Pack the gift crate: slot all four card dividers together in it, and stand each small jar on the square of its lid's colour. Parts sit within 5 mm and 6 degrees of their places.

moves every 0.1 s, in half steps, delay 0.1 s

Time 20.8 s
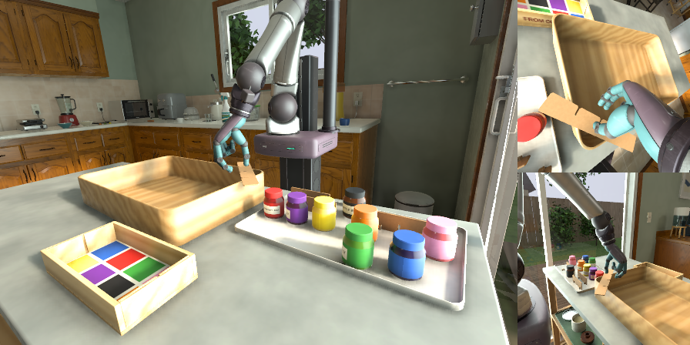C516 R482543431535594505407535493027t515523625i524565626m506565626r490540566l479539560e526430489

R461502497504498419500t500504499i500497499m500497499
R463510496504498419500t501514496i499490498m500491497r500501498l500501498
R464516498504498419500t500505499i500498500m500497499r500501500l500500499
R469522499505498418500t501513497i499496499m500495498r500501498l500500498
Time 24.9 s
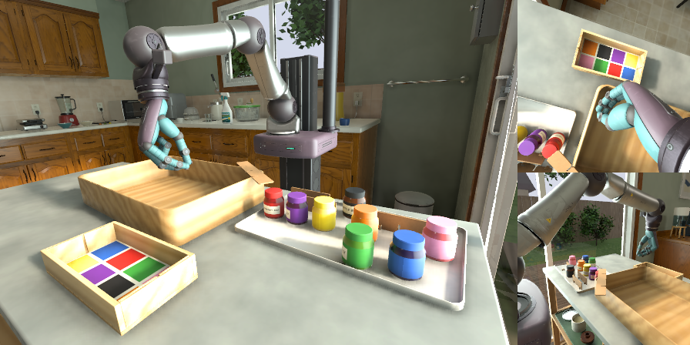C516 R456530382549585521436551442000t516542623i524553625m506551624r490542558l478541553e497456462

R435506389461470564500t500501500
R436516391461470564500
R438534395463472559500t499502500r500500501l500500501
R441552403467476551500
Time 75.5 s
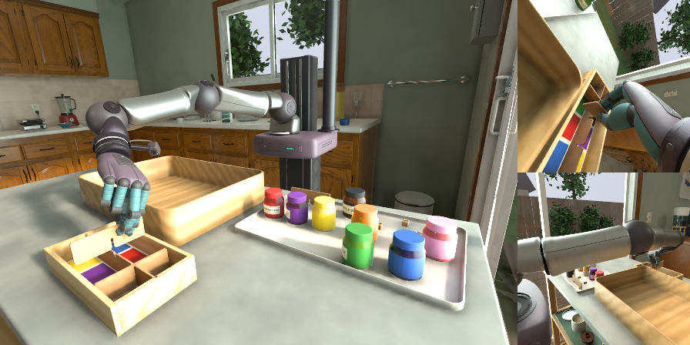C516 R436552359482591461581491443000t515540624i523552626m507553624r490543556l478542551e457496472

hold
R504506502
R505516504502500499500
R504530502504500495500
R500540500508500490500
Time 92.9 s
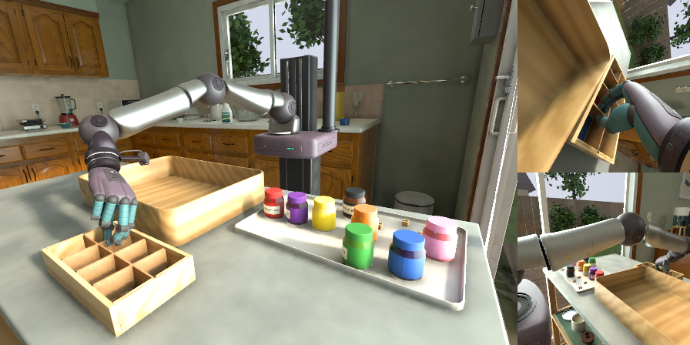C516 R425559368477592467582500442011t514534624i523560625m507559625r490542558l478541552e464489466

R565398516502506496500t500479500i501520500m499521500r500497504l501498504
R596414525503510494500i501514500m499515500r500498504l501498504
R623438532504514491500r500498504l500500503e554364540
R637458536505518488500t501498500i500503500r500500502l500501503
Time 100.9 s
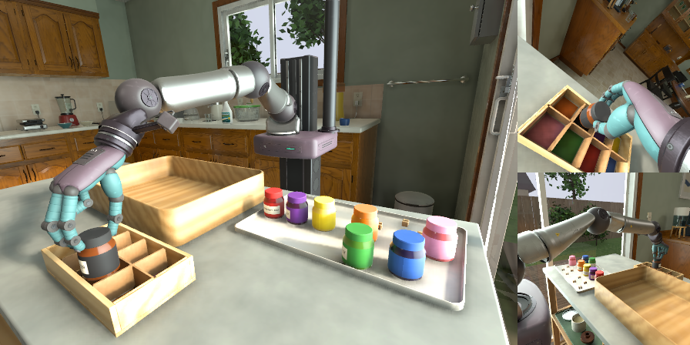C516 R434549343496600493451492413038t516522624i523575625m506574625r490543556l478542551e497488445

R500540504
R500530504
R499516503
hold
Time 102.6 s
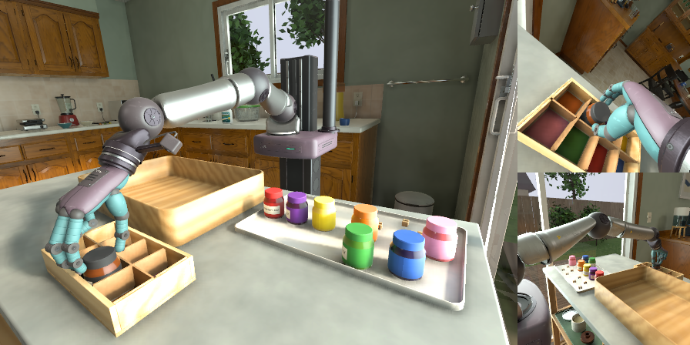C516 R434554343496600494451493413055t516513624i523583625m506582625r490541558l478540553e497489444

R567462544i500498500l500500502
R594472561r500500502l500501503
R612482573r500500502
R620490578r500500502
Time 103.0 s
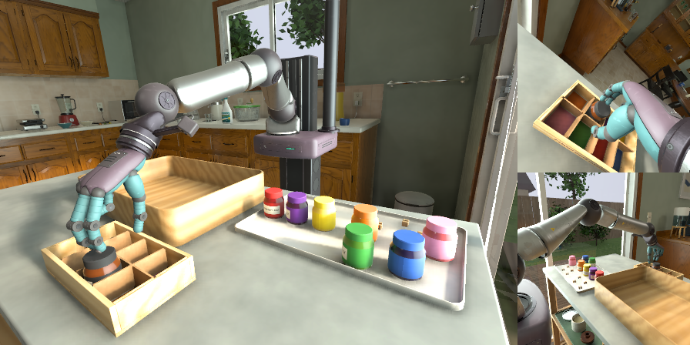C516 R444548350496600493451492413055t515512624i524581625m506582625r490540562l478540557e512472447

R622496582r500500502l500500502
R622498582r500500502
R621500580r500500502
R621500580500498500500l501499501e579434556
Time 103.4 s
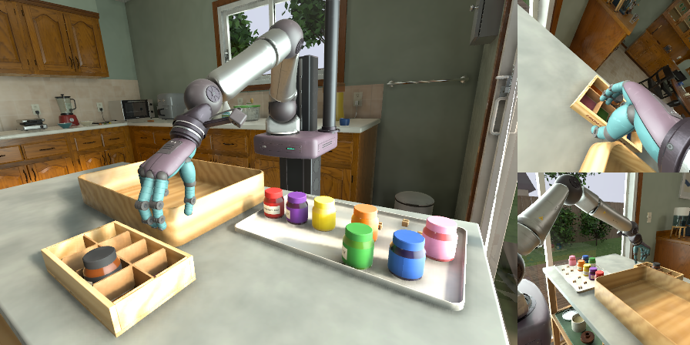C516 R464547362496600493451492413055t515512624i524581625m506582625r490540565l478540559e526456456

R621500580
R621498580
R621498580
R620498578
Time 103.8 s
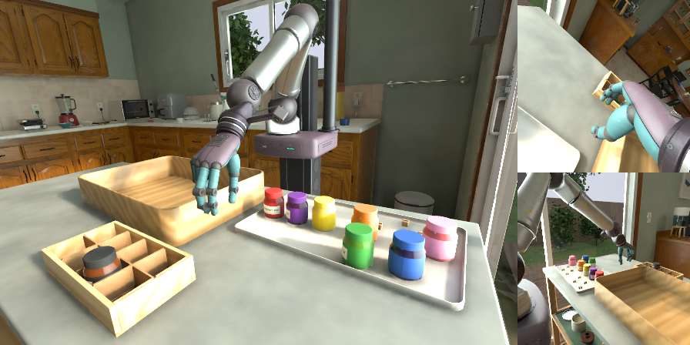C516 R484547375496600492452491413055t515512624i524581625m506582625r490540566l479539560e539446466

R620500578
R620500578
R617502578
R612504573
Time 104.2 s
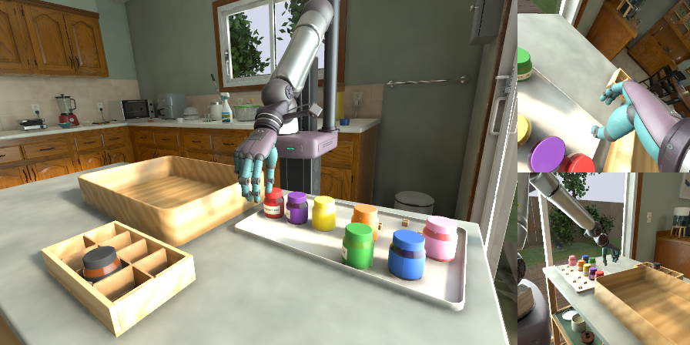C516 R504548387496600492452491413055t515512624i524581625m506582625r490540566l479539560e553442477

R595508563
R569516547
R542516529
R521512516
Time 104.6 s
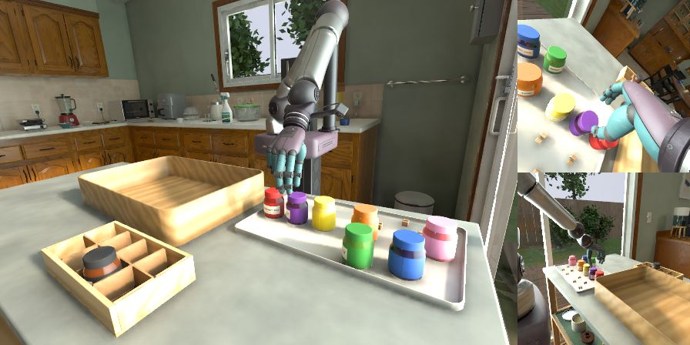C516 R519549396496600493452491413055t515512624i524581625m506582625r490540566l479539560e564442484

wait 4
R498498501
hold
R496498500
hold
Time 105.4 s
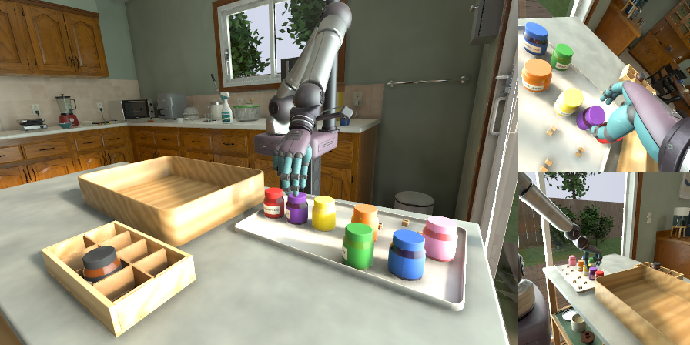C516 R521550397496600493452492413055t515512624i524581625m506582625r490540566l479539560e565442485

hold
hold
hold
R499512503497500499500
R499526503t500506500i500494500m500494500
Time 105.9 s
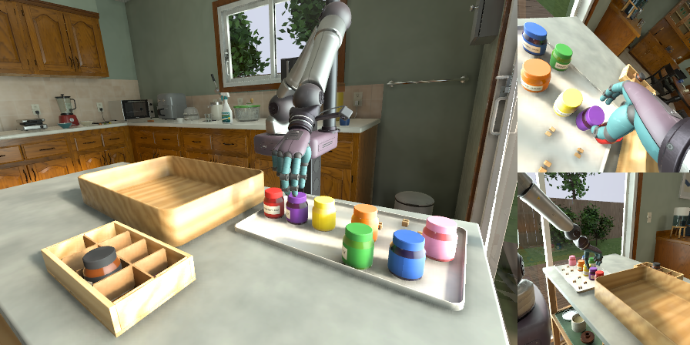C516 R520550397496600493452492413055t515512624i524581625m506582625r490540566l479539560e564442484

R500534504t500504500i500498500m500499500
R499532503t500515498i500493499m500493499r500500498l500500498
R500522504t499504500i500495500m500495500r500500501l500500499
Rt499498500m500496500r500500501
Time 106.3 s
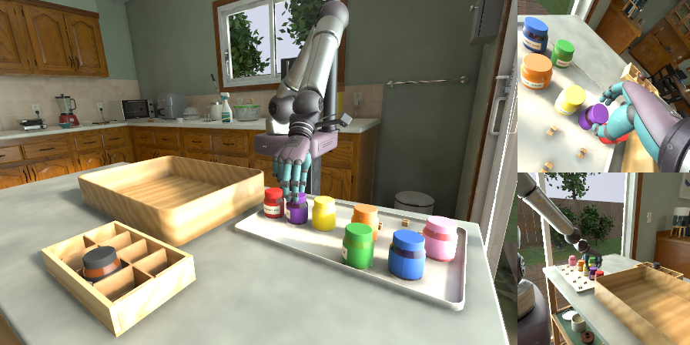C516 R520555397496600492452491413042t515520624i524576625m506577625r490540565l479539559e561443481

R499504503t500503500i500498500m500499500r500500501
R499500503500502500500t502520496i499493499m500494498r500500498l500500499
R499486503t503533491i498486497m500487496r500500497l501500497
R498466501t503534489i498482496m499484495r500500497
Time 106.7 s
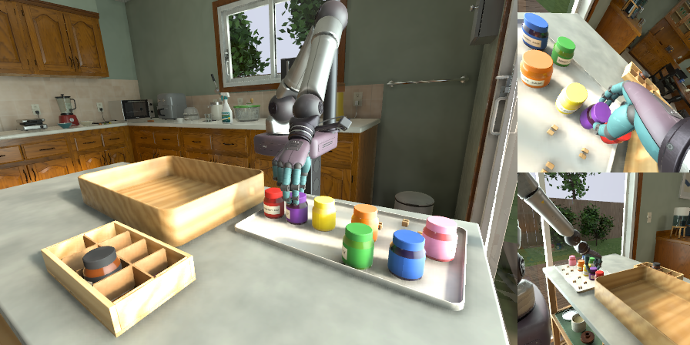C516 R520556397496600492452491413039t515521624i524575625m506575625r490540565l479539558e561443481

R489436497t503534488i498479495m499482494r500500497
R480410493r500500497l501500498
R458396483t503533489i498480495m500483495r500500497l500500498e510486533
R435394473500502500500t503530491i499482496m500485496r500500497l500500498
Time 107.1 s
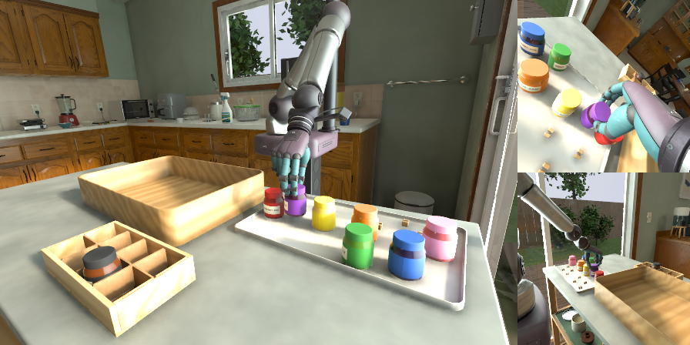C516 R518547396496600492451491413037t515522624i523574625m505573625r490540561l479539555e564441486

R411412462t502527492i499486497m500487497r500500497l500500498
R392430454498504501500t501524493i499488497m500490497l500501498
R380454450498506501500t501520495i499490498m500492497r500501498
R375470448498506501500t501517496i499491498m500493498l500501499
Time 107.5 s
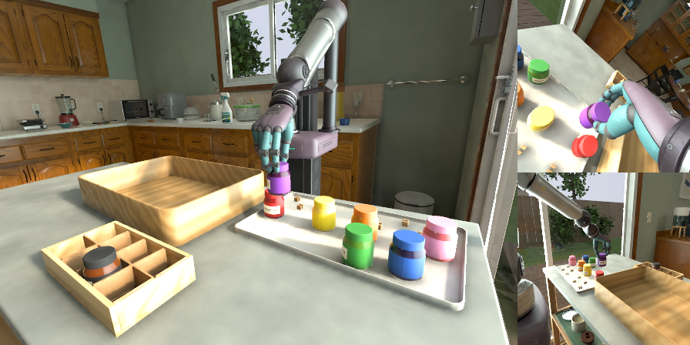C516 R504533390496600492450491414038t515521624i524574625m506573625r490540558l479540553e557440483

R374484446500506500500t501516497r500501499l500501499
R373492445t501517496i499490498m500492498r499501499e424528426
R371496446499506498500t501520495i499489498m500491497l500501499
R371498446498506501500t502523494i498488498m500490497r499501499l500501499
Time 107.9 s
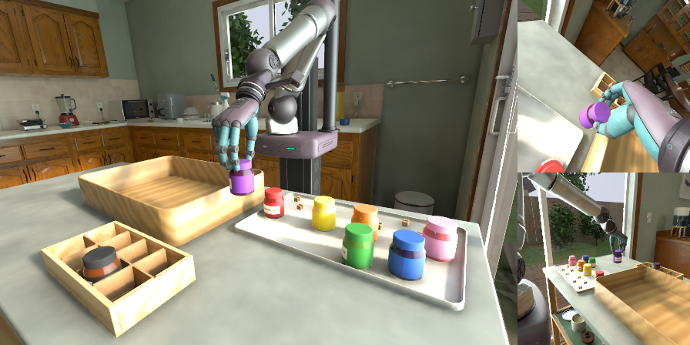C516 R484531381496600493447491415038t515521624i524574625m506574625r490541557l478541552e545444471

R371496446498506501500t502524494i498487498m500489497r500501499
R373496445498506501500t502525493i498487497
R371496446r500502499
R373498445497506499500
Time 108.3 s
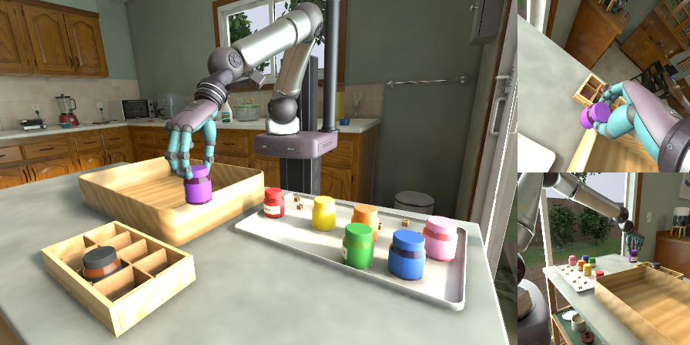C516 R463531371495600493445491417038t514521624i524573625m506573625r490542556l478542551e532451460

R371500446t502524494e409576440
R373504445498506501500e404586443
R374512446e395596448
R376520447498504501500
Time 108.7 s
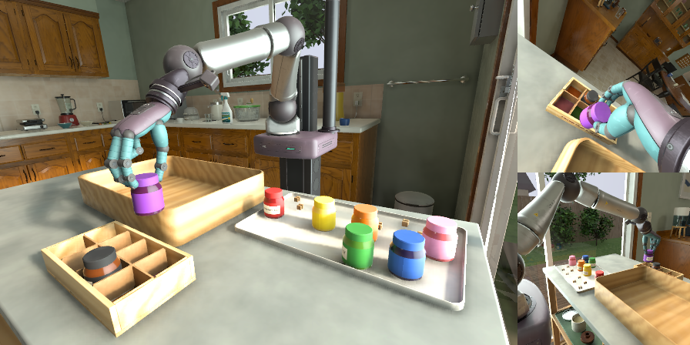C516 R442531362495600493442491419038t514521624i524573625m506573625r490543556l478542551e517464450

R388538454t502523494i499489498m500490497
R405554460497502499500t502522494
R436560475m500491497
R466554485
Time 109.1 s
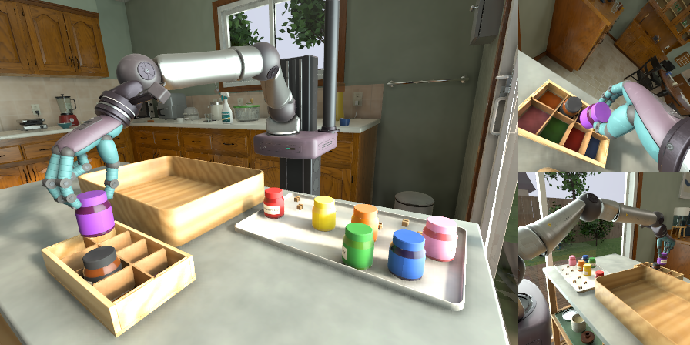C516 R424538354495600493441491420038t514521624i524574625m506573625r490543556l478542551e499481446

R488534495
hold
hold
hold
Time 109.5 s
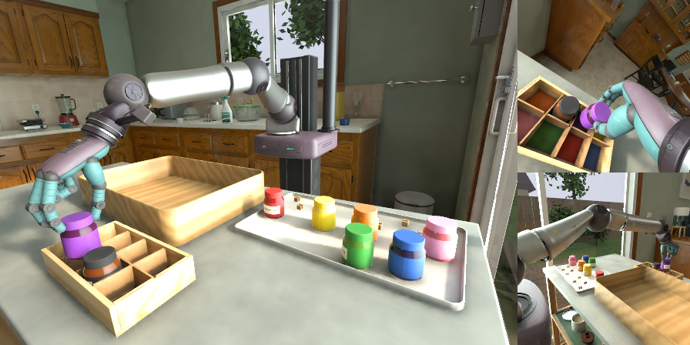C516 R421544352495600492441491420038t514521624i524574625m506573625r490543556l478542551e497485446

hold
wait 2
R500496504
R501496506
hold
